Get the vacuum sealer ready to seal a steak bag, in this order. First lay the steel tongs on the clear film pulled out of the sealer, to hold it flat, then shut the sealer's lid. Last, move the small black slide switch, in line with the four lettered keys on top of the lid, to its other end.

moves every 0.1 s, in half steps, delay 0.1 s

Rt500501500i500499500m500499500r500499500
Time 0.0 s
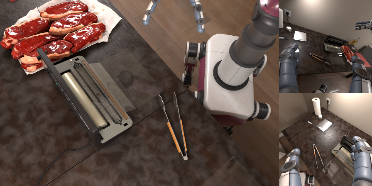C563 R534642373490565425401496509126t500425645i523574647m500574647r477574647e508657467 L646658347407529476466463586126t500576645i523426647m500426647r477426647e777628377

R501522482503498501500t500502501
R501556455507496501500t500507502i500496501m500496501r500496501
R500580438510494502500t500502500i500499500m500499500r500499500
R501588436512494501500t500509503i500496502m500496502r500496502
R505590440512492503500t500501498i500497499m500497499r500497499
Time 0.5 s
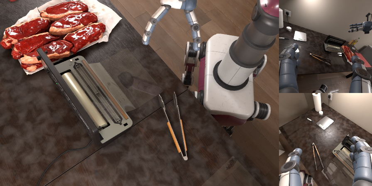C563 R534656362492570429400494505124t500429646i523571647m500571647r477571647e506654466 L646659347407529476466463586126t500576645i523426647m500426647r477426647e777628377

R507592444512492503500t500502498
R509594447511492504500t500500498i500498499m500498499r500498499
R511598453512494501500t500501499i500497499m500497499r500497499
R514600458512494501500t500503500i500495500m500495500r500495500
R516600464512492503500
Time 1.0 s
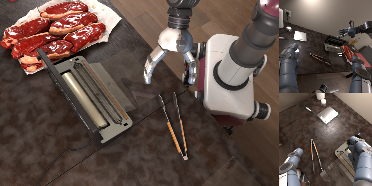C563 R536679350495577436400492498116t500432645i523566647m500566647r477566647e504645459 L646658347407529476466463586126t500576645i523426647m500426647r477426647e777628377

R520602471512490503500t500503500i500495500m500495500r500495500
R522604476512492503500t500504500i500495500m500495500r500495500
R526604484514492502500t500508500i500495500m500495500r500495500
R528604489514492502500t500504500i500495500m500495500r500495500
R530604497514492502500t500508500i500495500m500495500r500495500
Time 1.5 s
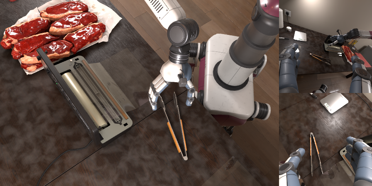C563 R542706344497584446401490490102t500439645i523559647m500559647r477559647e503633441 L646658347407529476466463586126t500576645i523426647m500426647r477426647e777628377

R533602505512492503500t500502499i500495500m500495500r500495500
R535600513512492503500t500508499i500495500m500495500r500495500e515510423
R537600518512492503500t500502499i500495500m500495500r500495500
R538598524512492501500t500508500i500495500m500495500r500495500
R538596529512492501500t500501500i500495500m500495500r500495500
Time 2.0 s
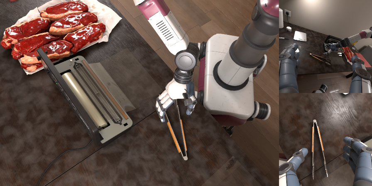C563 R551733347498590456402489481088t500446645i523551647m500551647r477551647e507632419 L646658347407529476466463586126t500576645i523426647m500426647r477426647e777628377

R529570524510494502500t500502500
R514532511t500502500
Rt500503500
Rt500502500i500498500m500498500r500498500
Rt500507500i500495500m500495500r500495500
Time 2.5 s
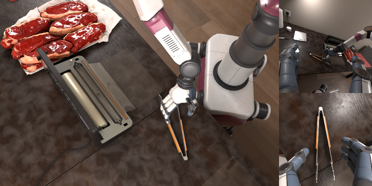C563 R556745351498592461403489477080t500449645i523547647m500547647r477547647e510638409 L646658347407529476466463586126t500576645i523426647m500426647r477426647e777628377

Rt500502500i500499500m500499500r500499500
Ri500501500m500501500r500501500
R503520492
R507552477
R508570470502500499500e525546455
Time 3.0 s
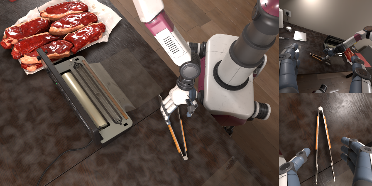C563 R556748349498592461403489477077t500452645i523547647m500547647r477547647e511639408 L646658347407529476466463586126t500576645i523426647m500426647r477426647e777628377

R508570474e524548462
R505560482e521540470
R504550489
R502534495
hold
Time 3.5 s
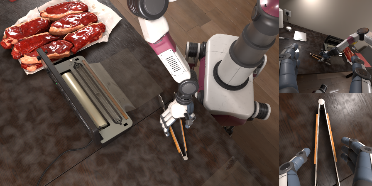C563 R558764344499592462403489477078t500451645i523547647m500547647r477547647e517649398 L646659347407529476466463586126t500576645i523426647m500426647r477426647e777628377

hold
Ri500499500m500499500r500499500
Rt500509500i500491500m500491500r500491500
Rt500512500i500488500m500488500r500488500
Ri500488500m500488500r500488500
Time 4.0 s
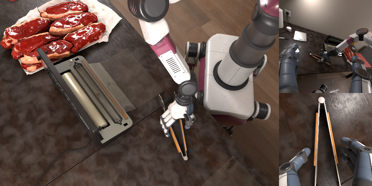C563 R558765344499592462403489477071t500454645i523543647m500543647r477543647e518650398 L646659347407529476466463586126t500576645i523426647m500426647r477426647e777628377

R500500500t500511500i500488500m500488500r500488500
Rt500511500i500488500m500488500r500488500
Rt500512500i500488500m500488500r500488500
Rt500503500i500500499m500500499r500499500
Rt500507498i500500499m500499499r500499499
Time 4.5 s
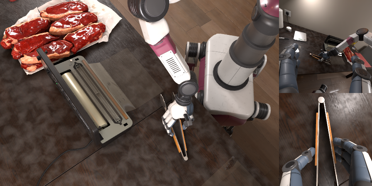C563 R558765344499592462403489477042t500467646i523526647m500527647r477528647e518650398 L646658347407529476466463586126t500576645i523426647m500426647r477426647e777628377

Rt500512496i500499499m500497498r500497498
Rt500514496i500496499m500494499r500493498
Rt500515496i500492499m500489498r500489498
Ri500493499m500488498r500489498
Rt500510498i500492499m500488498r500489498
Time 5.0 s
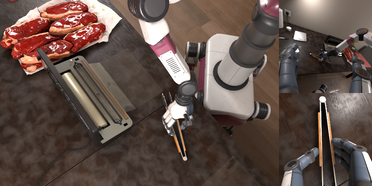C563 R558765344499592462403489477031t500477643i523523645m500525646r477525646e518651398 L646659347407529476466463586126t500576645i523426647m500426647r477426647e777628377

Rt500509498i500493499m500489498
Rt500510498i500494499r500494499
R500494500i500494499m500492499r500495500
R500470500
R500444500t500505499i500497500
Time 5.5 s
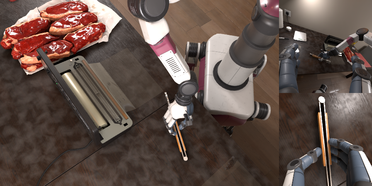C563 R558763344499592462403489477017t500483643i523515644m500518646r477516645e517649398 L646659347407529476466463586126t500576645i523426647m500426647r477426647e777628377

R500418500t500502500i500500501m500496500r500499501
R500414500t500500501i500501501m500498500r500500501
R500444500t500499501i500502501r500501501
R500480500500500500500t500499501m500498499r500501500
Ri500502501
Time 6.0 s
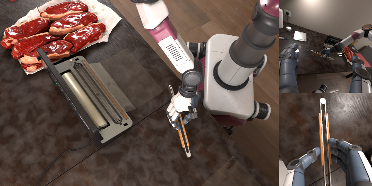C563 R558747344499592462403489478024t500478645i523516645m500520647r477518647e514638402 L646659347407529476466463586126t500576645i523426647m500426647r477426647e777628377

Rt500501500r500501500
Ri500502501m500497499
R486498522500496500500t500502499m500497499
R462498555500490500500e465500571
R444498579500484500500
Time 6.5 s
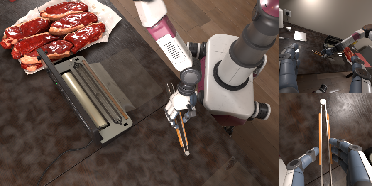C563 R554747349500592462404489474029t500475646i523517646m500521647r477520647e511638409 L646659347407529476466462586126t500576645i523426647m500426647r477426647e777628377

R437498589500482500500t500503499
R439498588500482500500
R441500587500484500500
R439502588500484500500
R443506586500484500500m500497499e507566686
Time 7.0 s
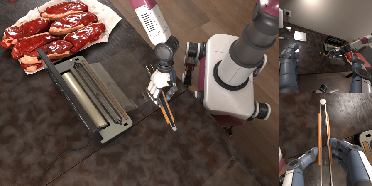C563 R539747370505592462409489461029t500474646i523518646m500521647r477521647e503637435 L646659347407529476466463586126t500576645i523426647m500426647r477426647e777628377

R448512583502482499500e528580683
R446514587502482499500e539552651
R439514588501482502500
R438512586499482503500
R443518577501484502500
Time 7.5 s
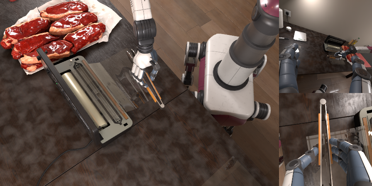C563 R525750392512592463415490448030t500474646i523518647m500522647r477521647e509650476 L646658347407529476466463586126t500576645i523426647m500426647r477426647e777628377

R454526563500486500500
R471538542
R486550522501496502500
R495550504
R498544501
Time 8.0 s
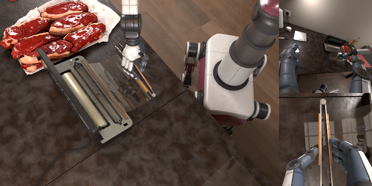C563 R516760404515592464420489441030t500474646i523518647m500522647r477521647e511648481 L646658347407529476466463586126t500576645i523426647m500426647r477426647e777628377

R500528500e491506476
hold
hold
hold
R500500500
Rt500503499m500498499
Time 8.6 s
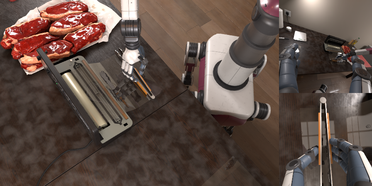C563 R516765404514592464420489441030t500474646i523518647m500522647r477521647e509649475 L646659347407529476466463586126t500576645i523426647m500426647r477426647e777628377

Rt500501500m500499500r500499500
Rt500499500i500501500m500501500r500501500
Rt500498500i500502500m500502500r500502500
Rt500497500i500504500m500503500r500503500
Rt500497499i500506500m500504499r500505499
Rt500490499i500515500m500512499r500513499
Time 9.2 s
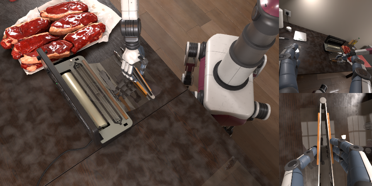C563 R516764404514592464420489441039t500469646i523521647m500526648r477525648e509649475 L646658347407529476466463586126t500576645i523426647m500426647r477426647e777628377

Rt500481498i500527499m500521498r500518499
Rt500480498i500522500m500522498r500521498
Rt500488499i500512500m500513499r500514499
Rt500498500m500502500r500504500
Rt500503500i500499500m500497501r500498500
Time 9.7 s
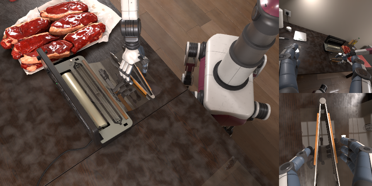C563 R516764404514592464420489441080t500450645i523545647m500548646r477548646e509649475 L646658347407529476466463586126t500576645i523426647m500426647r477426647e777628377

Rt500504500m500496501r500496500
Rr500497500
hold
hold
R500466500
R497432497
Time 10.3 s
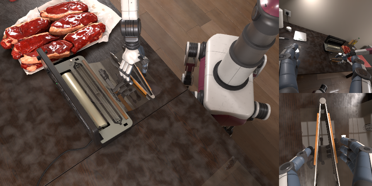C563 R516764404514592464420490441073t500454645i523544647m500544647r477544646e510649478 L646659347407529476466463586126t500576645i523426647m500426647r477426647e777628377

R485418496501500502500t500501500
R470422487501502506500t500500501
R450428477503502512500t500504500i500498500m500498500r500498500
R434432471503502516500t500503500
R426434468503504516500t500505500i500498500m500498500r500497500
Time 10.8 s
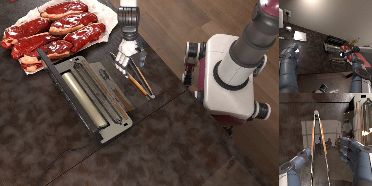C563 R510746402510593465420486441072t500454645i523544647m500544647r477544646e514646487 L646659347407529476466463586126t500576645i523426647m500426647r477426647e777628377

R426434468503504516500t500502500i500498500m500498500
R427434466504504518500t500503500i500498500m500498500r500498500
R425436466504504518500t500501500i500498500m500498500
R425436466504504518500t500504500r500498500
R426436468504504518500t500501500i500499500m500500499r500499500
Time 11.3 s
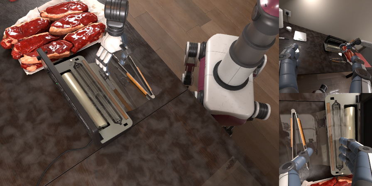C563 R490728393495595468421476443065t500458645i523541647m500541647r477541646e512644484 L646659347407529476466463586126t500576645i523426647m500426647r477426647e777628377

R426436468504504518500t500504500i500498500m500498500r500498500
R427438466504504518500t500501500i500499500m500499500r500499500
R427452461503504516500t500504500i500498500m500498500r500498500
R426466455503504516500t500501500i500499500m500499500r500500501
R425482449502502514500t500499500i500498500m500498500r500498500
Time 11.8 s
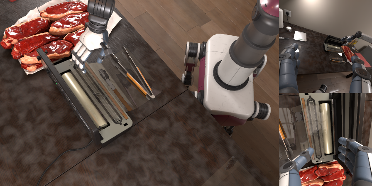C563 R468712383478593472424466445060t500462645i523540647m500539647r477539646e507642471 L646658347407529476466463586126t500576645i523426647m500426647r477426647e777628377

R425494447504502514500t500499500i500499500m500499500r500499500
R426500444504504514500i500498500m500498500r500498500
R432502448502504514500
R456502467
hold
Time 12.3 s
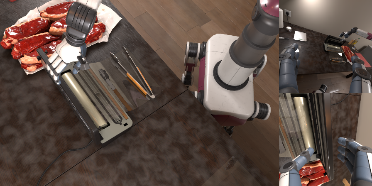C563 R451710370468591475426459446059t500461645i523538647m500538647r477538647e503640455 L646659347407529476466463586126t500576645i523426647m500426647r477426647e777628377

hold
hold
hold
hold
R499530498t500503500i500497500m500497500r500497500
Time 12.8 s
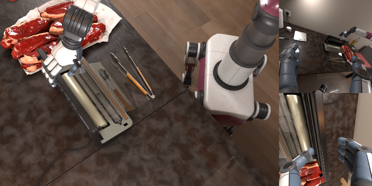C563 R449710369467591475427458446058t500461645i523538647m500537647r477537647e503640453 L646659347407529476466463586126t500576645i523426647m500426647r477426647e777628377

R499554498t500504500i500498500m500498500r500498500
R506552504501498502500t500503500i500497500m500497500r500497500
R517532512t500505500i500495500m500495500r500495500
R530510521t500505500i500495500m500495500r500495500
R541500532498500501500t500505500i500495500m500495500r500495500
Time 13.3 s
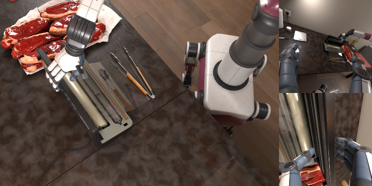C563 R451720370466591475428458445051t500465645i523534647m500534647r477534647e503640454 L646659347407529476466463586126t500576645i523426647m500426647r477426647e777628377

R551504538494500507500t500505500i500500499m500501500r500500499
R554514541491500513500t500503499i500499499m500499499r500499499
R555530543486500517500t500505498i500497499m500498499r500497499
R554546541484500518500t500506498m500496499
R550558536485500520500t500503499m500498500
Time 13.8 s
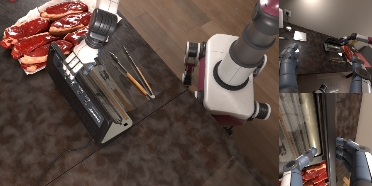C563 R463722379458585469432448449043t500470644i523531646m500531646r477531646e506642468 L646658347407529476466463586126t500576645i523426647m500426647r477426647e777628377

R542564529485500520500t500496501i500502501m500502501r500502501
R532566521484500518500t500491501i500505501m500505501r500506501
R523566516486500517500t500493501m500504500r500504500
R514560511489500514500t500492500i500505500m500504500r500505500
R509550505491500513500t500495500m500503500
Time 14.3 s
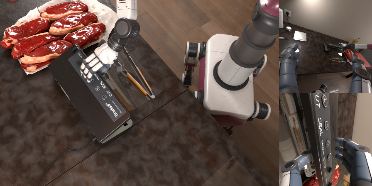C563 R473739387444572459442431457051t500465645i523533647m500533647r477533647e507645471 L646658347407529476466463586126t500576645i523426647m500426647r477426647e777628377

R506540504492500510500
R507532506494500507500
R512522508497500503500t500501500
R516514510t500503500
R519508513500500500500t500504500
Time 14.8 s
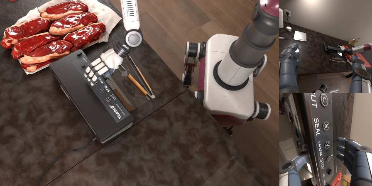C563 R475749388439564454449423461060t500458645i523536647m500536647r477536647e504645458 L646658347407529476466463586126t500576645i523426647m500426647r477426647e777628377

R520506515
R521506517t500505500
R521504517t500505500
R514502511t500502500
hold
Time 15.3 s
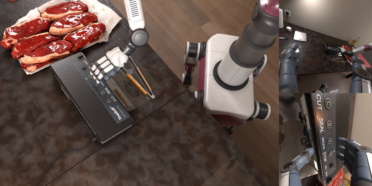C563 R480751392439564454449423462056t500462645i523536647m500536647r477536647e504645457 L646659347407529476466463586126t500576645i523426647m500426647r477426647e777628377

hold
hold
R494474507507500490500e518508582
R484446514514500483500
R461444516515500480500
